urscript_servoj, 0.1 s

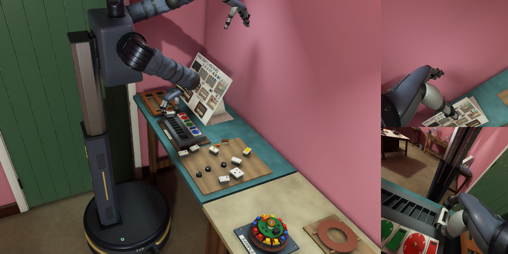R joints 55 -10 -100 52 102 -96 -111, 308 56 876, -16 -22 -96, -99 3 16, 36, tips 15 21 124, 24 72 125, 7 72 125, -10 43 56, -22 41 51. L joints 103 1 -69 68 60 -98 61, 607 -64 1371, 0 0 -100, -100 0 0, 96, tips 15 12 123, 21 -106 124, 4 -106 125, -13 -107 122, -28 -104 102. Torso joints 860. Base. Camera -242 -1384 1853, 35 74 -57, 91 -41 3
servoj([0.9550, -0.1704, -1.7459, 0.9043, 1.7831, -1.6742, -1.9340]) # right
rq_move(159) # right
set_thumb([0.015, 0.021, 0.124]) # right
set_index([0.024, 0.072, 0.125]) # right
set_middle([0.007, 0.072, 0.125]) # right
set_ring([-0.010, 0.043, 0.056]) # right
set_little([-0.022, 0.041, 0.051]) # right
servoj([1.7930, 0.0129, -1.2099, 1.1906, 1.0424, -1.7136, 1.0606]) # left
rq_move(0) # left
set_thumb([0.015, 0.012, 0.123]) # left
set_index([0.021, -0.106, 0.124]) # left
set_middle([0.004, -0.106, 0.125]) # left
set_ring([-0.013, -0.107, 0.122]) # left
set_little([-0.028, -0.104, 0.102]) # left
set_torso([0.860])
set_base([0.000, 0.000, 0.0000])

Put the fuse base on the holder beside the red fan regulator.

servoj([0.9512, -0.1717, -1.7478, 0.8998, 1.7808, -1.6707, -1.9362]) # right
rq_move(198) # right
set_thumb([0.017, 0.042, 0.119]) # right
set_index([0.023, 0.060, 0.123]) # right
set_middle([0.006, 0.061, 0.122]) # right
set_little([-0.021, 0.041, 0.051]) # right
servoj([1.7929, 0.0127, -1.2101, 1.1897, 1.0423, -1.7130, 1.0602]) # left
set_base([0.000, 0.000, -0.0002])
